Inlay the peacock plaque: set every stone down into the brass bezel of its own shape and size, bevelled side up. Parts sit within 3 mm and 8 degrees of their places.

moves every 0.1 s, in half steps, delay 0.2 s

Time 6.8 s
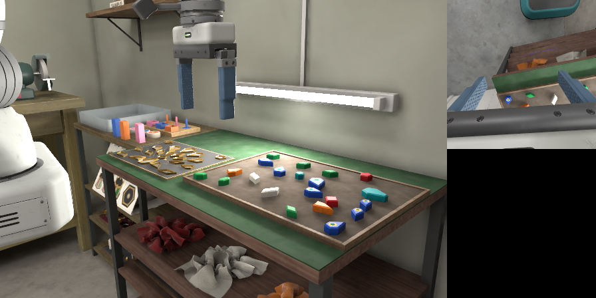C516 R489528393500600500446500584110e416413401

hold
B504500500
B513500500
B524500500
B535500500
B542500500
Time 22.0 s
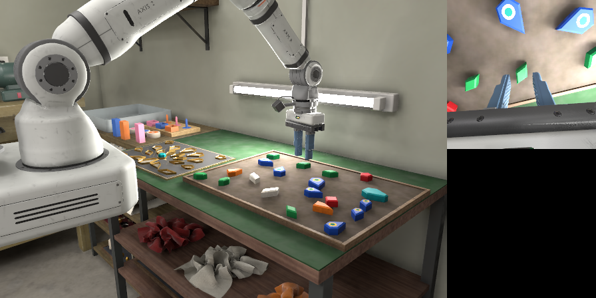C516 R554580500500600499454501589033e495460465

R502534499
R502526499
R500512500
hold
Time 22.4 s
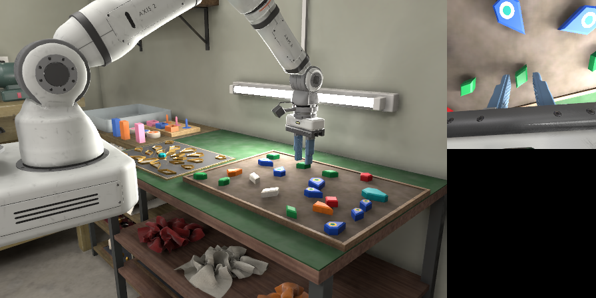C516 R554585500500600500454499589033e496463465

hold
R500500500500500500476
hold
hold
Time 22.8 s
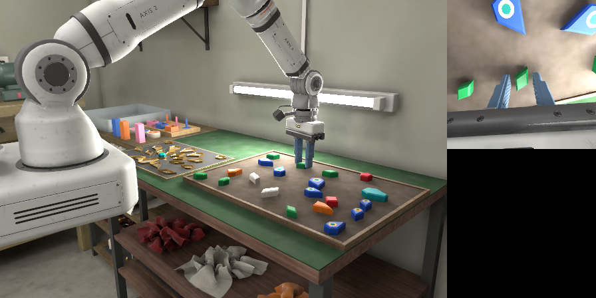C516 R554586500500600501454499589033e497464465

hold
hold
hold
R500492500
R498480501
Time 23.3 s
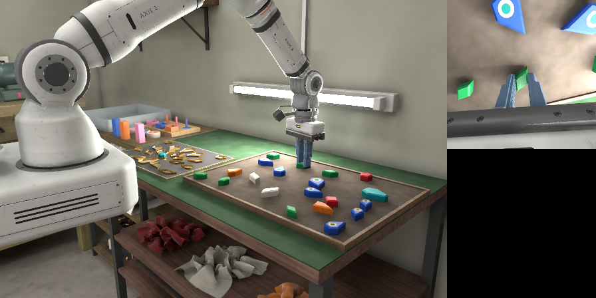C516 R554587500500600501454499589018e497464465

R487466506500498500500
R465456517500492500500
R437460532499484498500
R412470544500476500500
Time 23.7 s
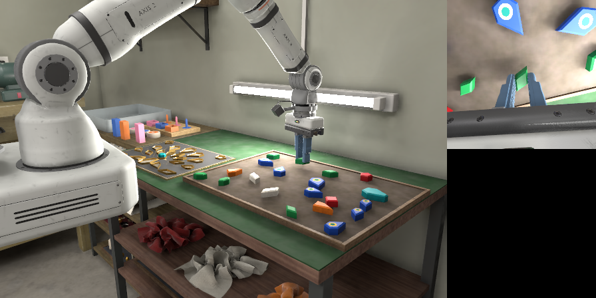C516 R553582501500600501453499588018e495461465

R396484553498474501500
R391492554498472501500
R390498555500474500500
R390500555501474502500
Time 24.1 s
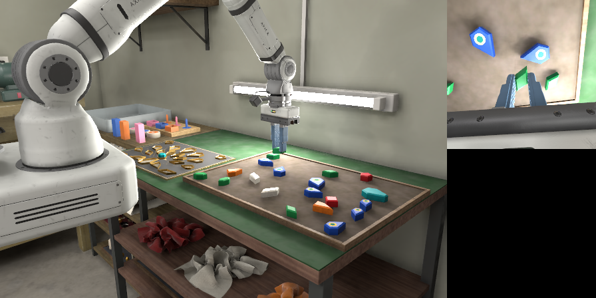C516 R535577510500600500440500580018e486452469

R390500555501472502500
R391500554500472500500
R391500554500474500500
R390498555500474500500
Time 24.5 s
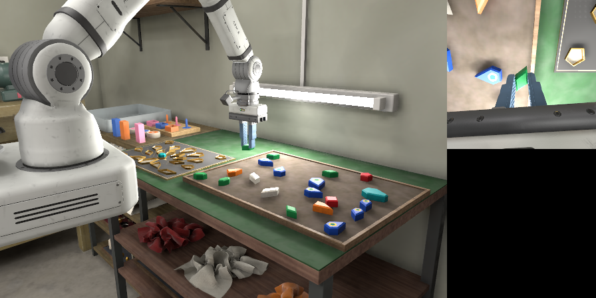C516 R513577521500600500425500566018e474447476

R391500556501472502500
R390500555501472502500
R391500554499474503500
R391498554498474501500
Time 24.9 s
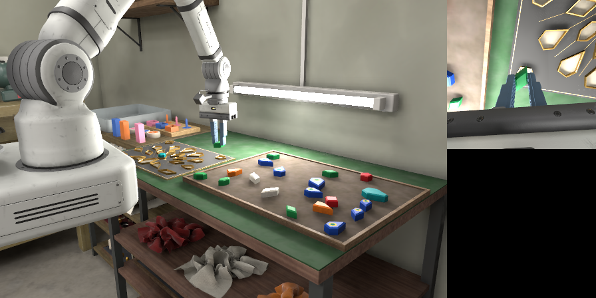C516 R492577532500600500414500551018e462445483

R390500555500472500500
R390502555500472500500
R399506551501474502500
R413512543501474502500
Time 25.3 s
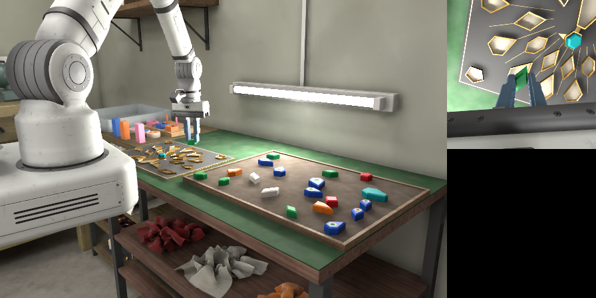C516 R470577542500600499406501534018e450445489

R435520533501476502500
R460524520500480500500
R482520510500488500500
hold
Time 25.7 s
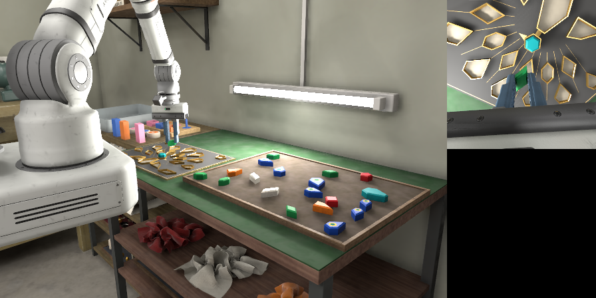C516 R454580550500600500402500518018e440447495

hold
hold
R501510502500498500500
R501520502500496500500
R501524502
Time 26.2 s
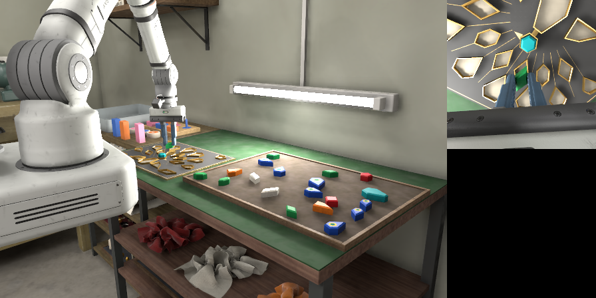C516 R453582551500600500401500514018e439449497

R502520499
R502516499
R500514500
R500510500
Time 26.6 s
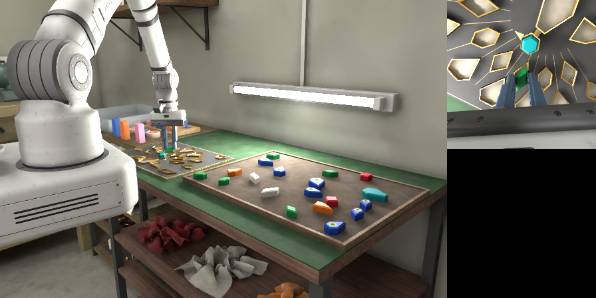C516 R453586551500600499401500512018e440452499

hold
hold
R500502500500500500510
R500502500500500500509
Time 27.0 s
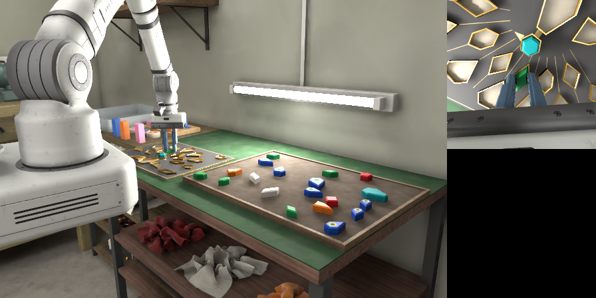C516 R453588551500600500401500512018e440453499

hold
hold
hold
hold
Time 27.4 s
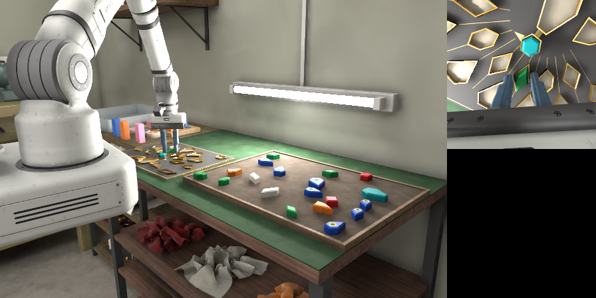C516 R453588551500600500401500512027e440453500

R500492500
R500480500
R512464496500504500500
R531452488500512500500
R560454481500522500500
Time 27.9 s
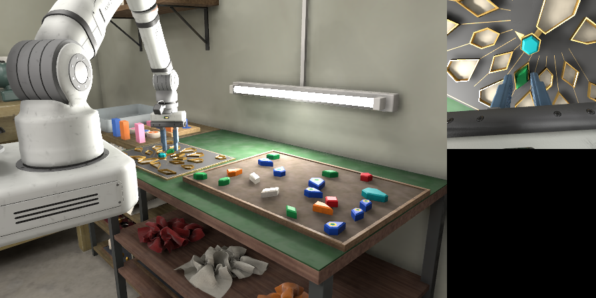C516 R453586551500600500401500512027e440452499

R587464471500528500500
R607478465500532500506
R616488463500534500500
R616496463500534500500
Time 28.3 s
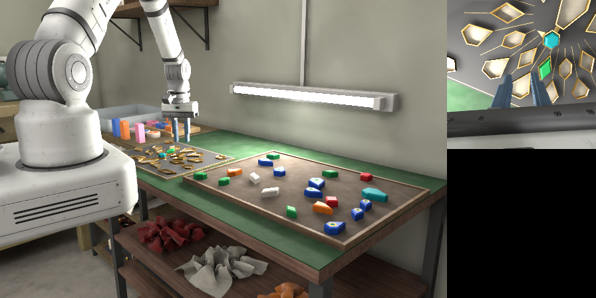C516 R466578547500600500404500528027e445447493

R615500462500534500500
R615502462499534498500
R615500462499534498500
R613500463499534498500
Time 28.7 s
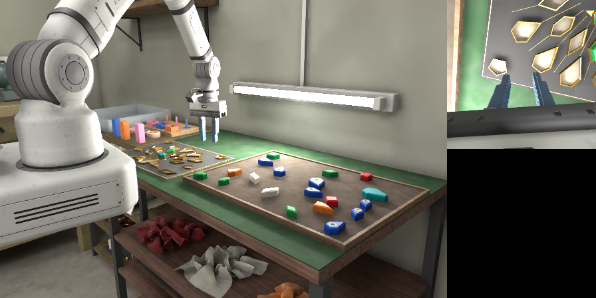C516 R489577540499600500413499549033e458447488

R614500465500534500500
R616500463502534499500
R615502462502534499500
R606502463499534498500
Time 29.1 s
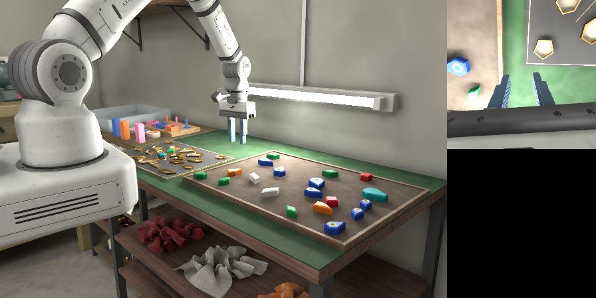C516 R512577532499600500427500569033e470451483

R592506471499532498500
R568512479499528498500
R541518486500522500500
R521514492500516500500
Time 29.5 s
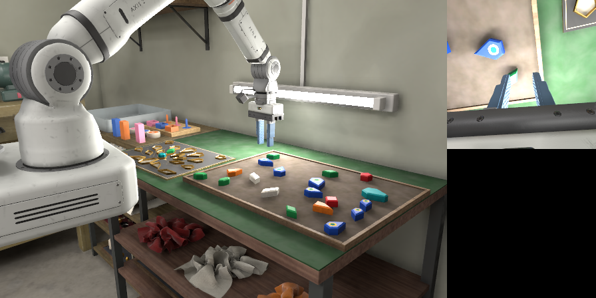C516 R532578526500600500445500583033e481456479

R508508497
hold
hold
R498514501
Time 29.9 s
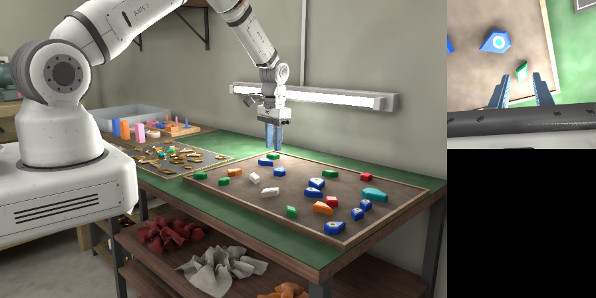C516 R536580524500600500453500588033e485460478

R498528501
R498534501500498500500
R498526501
hold
R500504500
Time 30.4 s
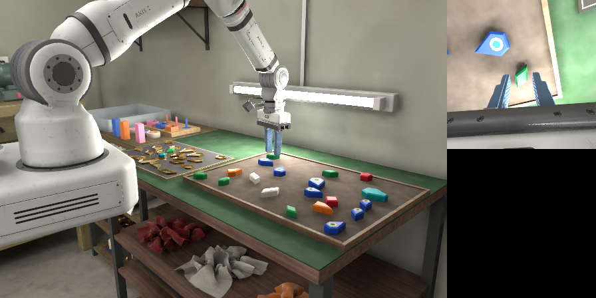C516 R536585524500600500452500588033e486463479

hold
R500500500500500500476
hold
hold
hold
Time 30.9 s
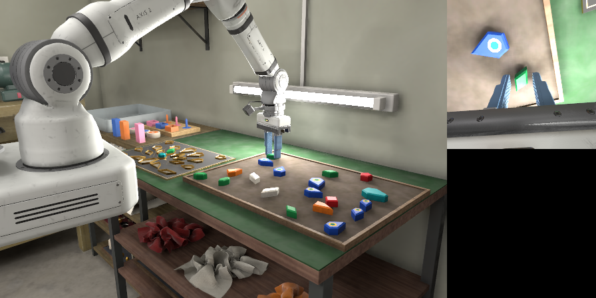C516 R536587525500600500452500588033e486464480

hold
hold
R499494498
R499482498
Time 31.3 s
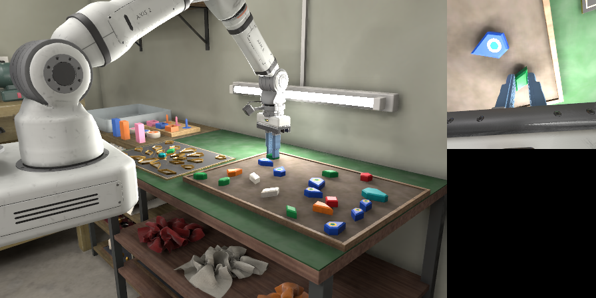C516 R536586525500600500452500588018e486464480

R490468502500498500500
R471458508500494500500
R443460516500490500500
R417468521500486500500
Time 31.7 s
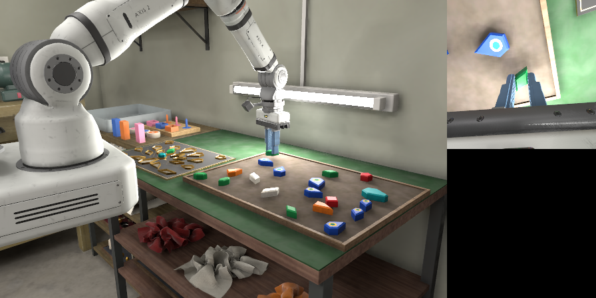C516 R535582525500600500451500587018e485462479

R399482524500484500500
R393492525500482500500
R392498526500482500500
R393498528500482500500
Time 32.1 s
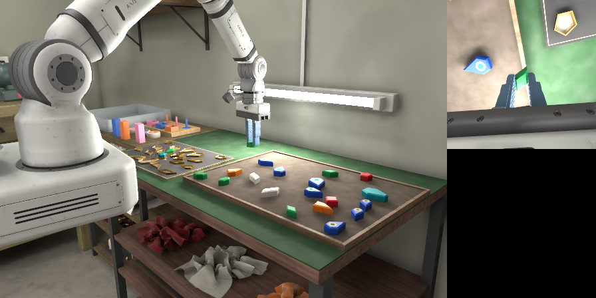C516 R518577529500600500443500582018e476453480

R395500527499482503500
R395500527499482503500
R395500527500482500500
R393498528500482500500
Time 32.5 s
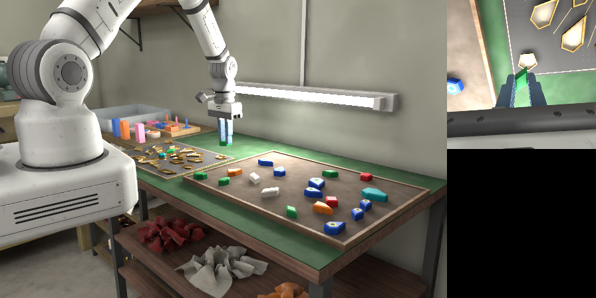C516 R497577534500600500433500574018e465448484

R393500525500482500500
R393504525501484502500
R402508524501484502500
R414512520500482500500
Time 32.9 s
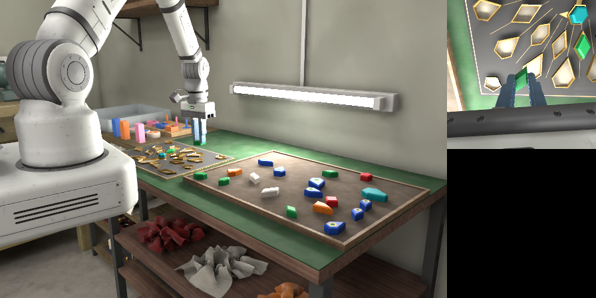C516 R476577540501600500424501565018e453445488

R438518516500484500500
R462522509500488500500
R483520504499492503500
hold
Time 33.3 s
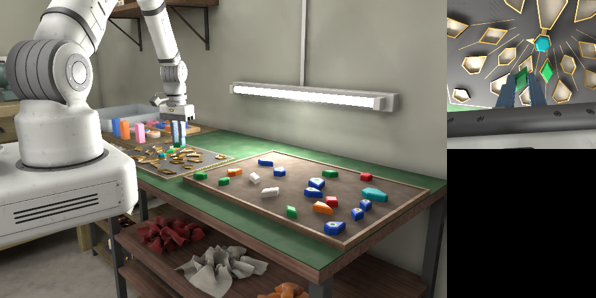C516 R460580543501600500418501557018e444445492

hold
hold
R502508499
R502518499502502499500
R500524500
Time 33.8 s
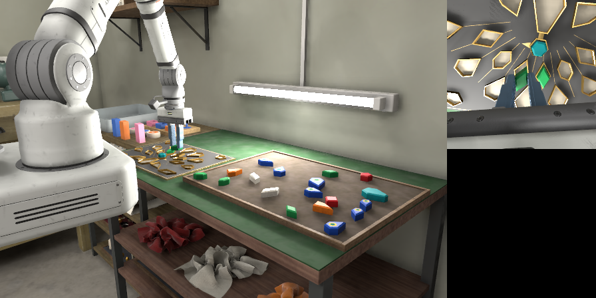C516 R459582544500600500416500554018e443447493

R500520500
R500518500
R501514502
R500508500
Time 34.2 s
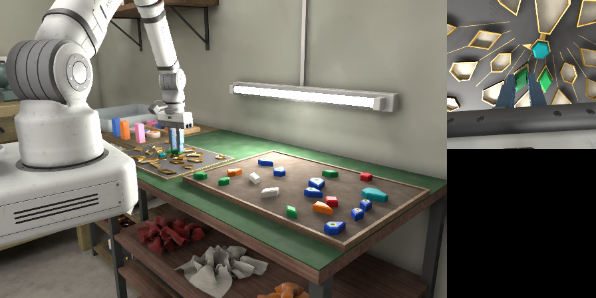C516 R459586544500600500417500555018e444449495

R500504500
hold
hold
R499502498499500498510
R499502498499500498508
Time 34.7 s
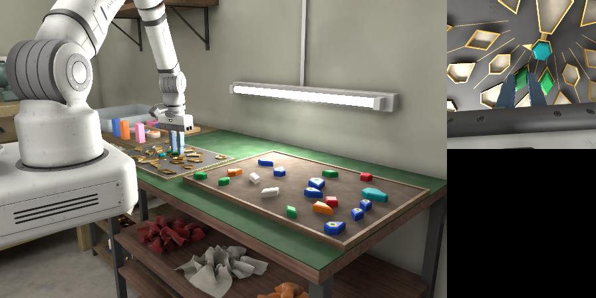C516 R459588544500600500417500555018e444451496

hold
hold
R500500500
hold
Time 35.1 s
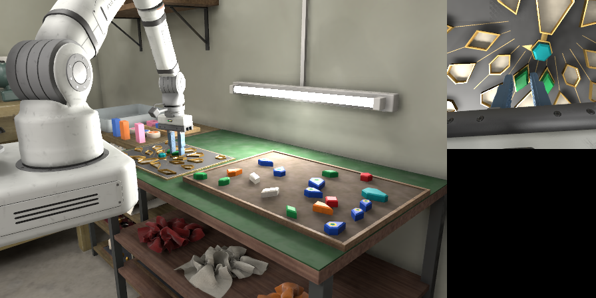C516 R459588544501600500417501555026e444451496

R500492500
R500482500
R506466491500502500500
R515454475500504500500
R526454450501508502500
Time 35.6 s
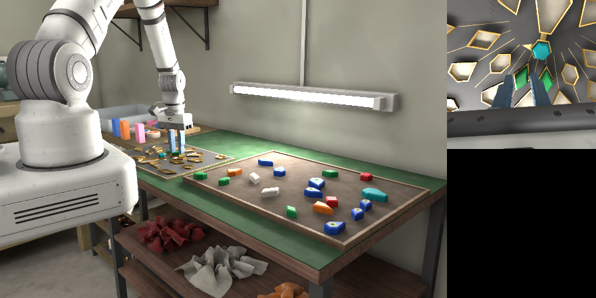C516 R459586544501600500417501555026e444450496

R538462425500510500500
R547476409500512500506
R550488404500512500500
R552498403498512501500
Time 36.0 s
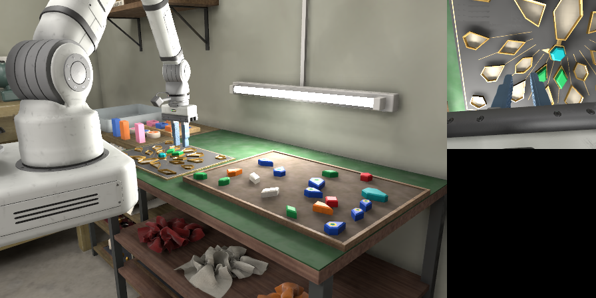C516 R465578533501600500420500560026e446442488

R554500402498512501500
R554500402500514500500
R552500400499514498500
R551500401499512498500
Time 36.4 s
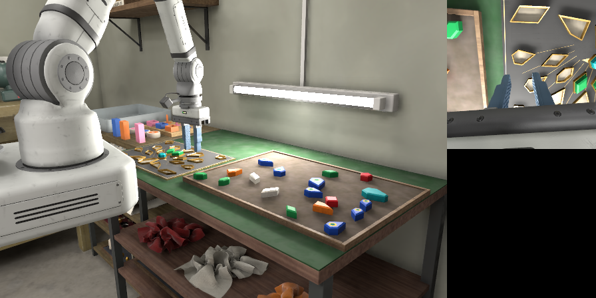C516 R475577513500600500425500566032e453436478

R552500403497512499500
R554500402500512500500
R552502400500512500500
R548506408500512500500
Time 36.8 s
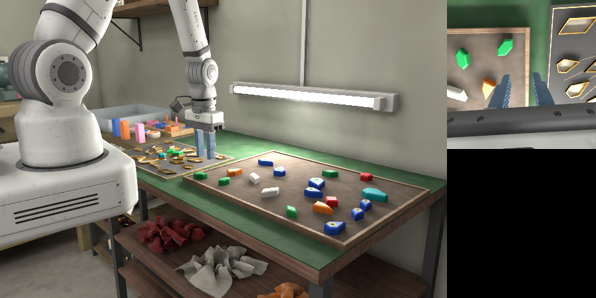C516 R486577494500600500432500573032e461433468

R542508420497514499500
R532512441497512499500
R520516462499508498500
R509514482500506500500
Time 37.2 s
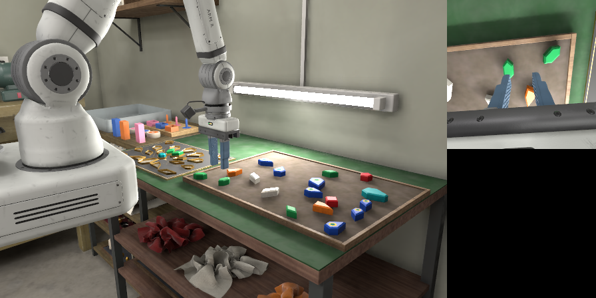C516 R495578476500600500438500579032e469432458

R503508493
hold
hold
R500514500499498498500
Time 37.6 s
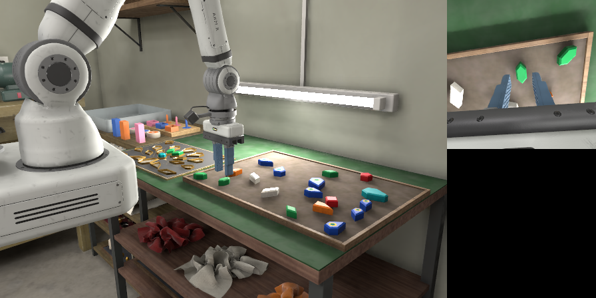C516 R496580473500600500441500581032e473433456

R500528500
R500532500500498500500
R500524500
R499512498
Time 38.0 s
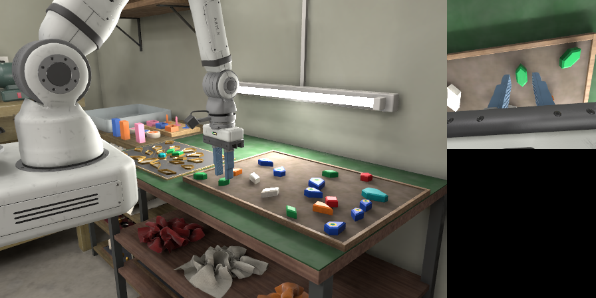C516 R496584473500600499440500580032e474435458

hold
hold
R500500500500500500476
hold
hold
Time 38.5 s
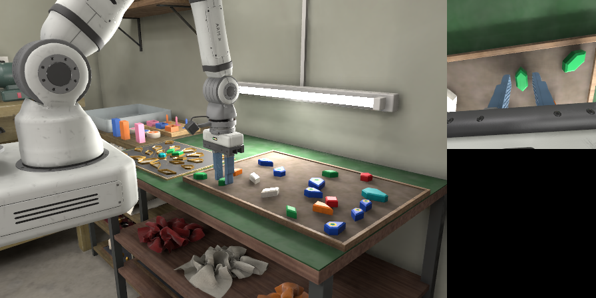C516 R496586473500600500440500580032e477438459

hold
hold
hold
R500496500
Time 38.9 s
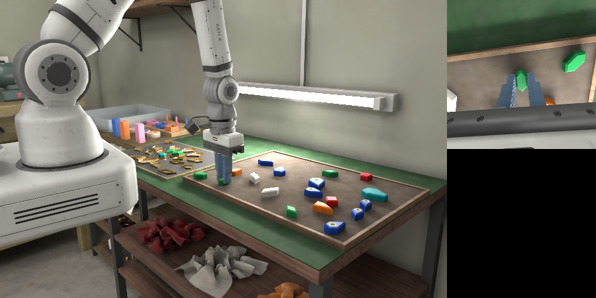C516 R496586473500600500440500580017e477438459

R500486500
R498474504500498500500
R486462522500494500500
R471458542500488500500
R453466569500484500500
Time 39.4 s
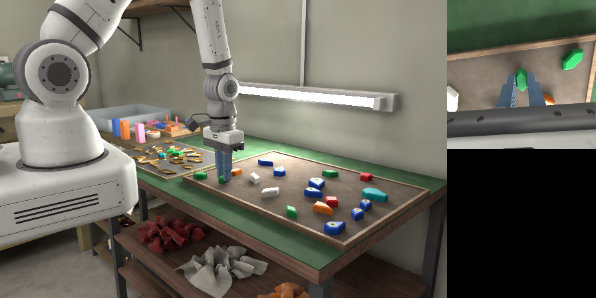C516 R496584473500600500440500580017e475436458

R444478588500480500500
R438488599500476500500
R434494602501476502500
R432498598501476502500
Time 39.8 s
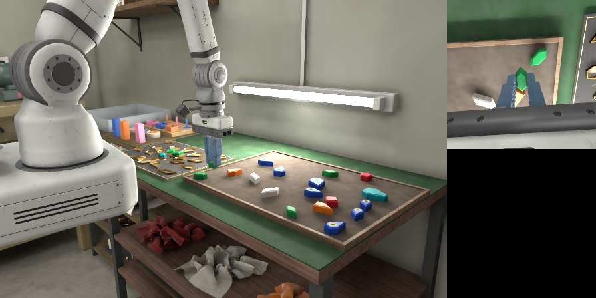C516 R489577485500600499432501573017e465432463

R435500599501478502500
R436500601500476500500
R436500601501476502500
R433500600501476502500
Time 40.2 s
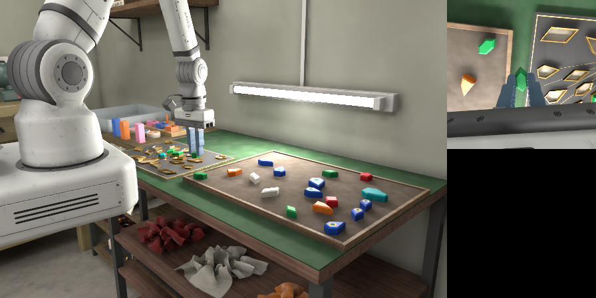C516 R476576505500600499421501561017e455433473

R435500599501478502500
R435500599500478500500
R436500598500476500500
R435502599503476501500
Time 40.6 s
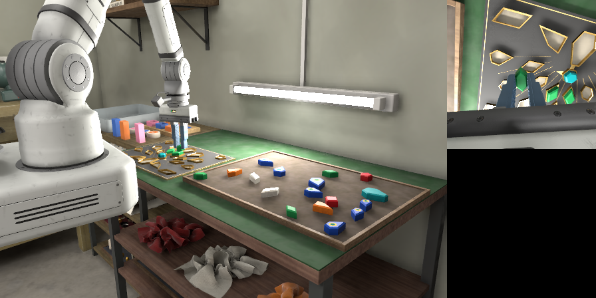C516 R463577525500600499412500547017e446437483

R436504598503476501500
R444510585501478502500
R456516570500478500500
R470522545500482500500
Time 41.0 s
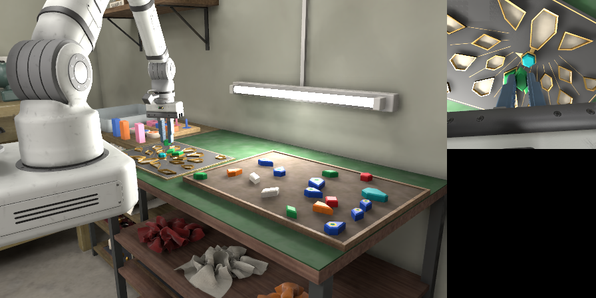C516 R450577544500600500405500532017e437443492

R483522524500486500500
R496516508501492502500
hold
hold
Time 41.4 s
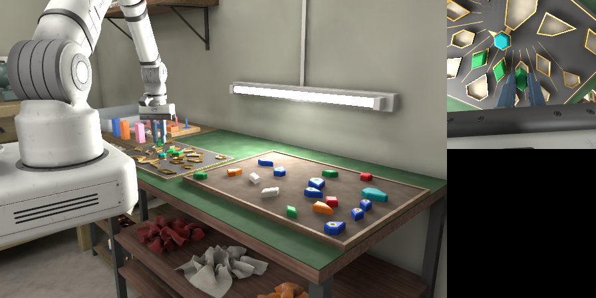C516 R444581555500600499402501520017e434450498

hold
R499510498
R499518498
R499524498
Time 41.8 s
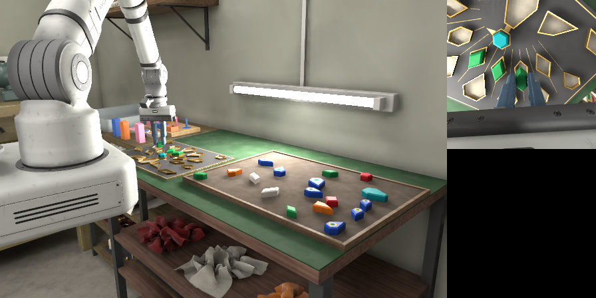C516 R444582555500600500402500518017e434450498

R500520500
R500518500
R500514500
R500510500
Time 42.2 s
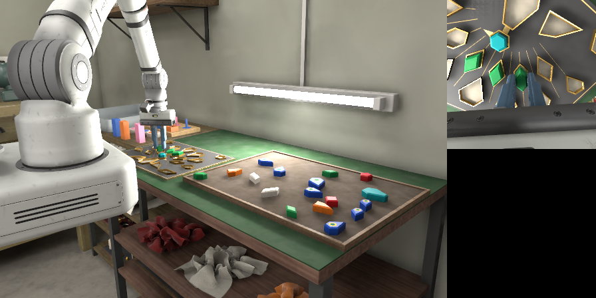C516 R443586555500600500402500519017e434453500

hold
hold
R500500500500500500510
R500500500500500500509
